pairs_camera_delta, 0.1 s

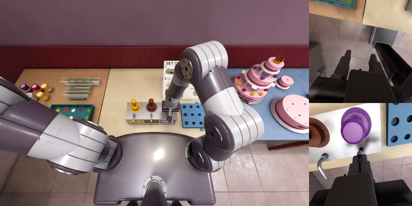R 89 64 770, 0 47 88, 100 -1 0, 8. L -415 145 557, 1 47 88, 100 -1 0, 45. Base. Head 0 62. Camera 880, 0 -47 -88

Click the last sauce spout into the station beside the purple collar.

R: position x=+0 y=+0 z=+0 rotation rx=+0.0 ry=+0.0 rz=-0.1 grip=-8 | L: position x=+0 y=+0 z=+0 | base forward=+0 left=+0 turn_left=+0.0
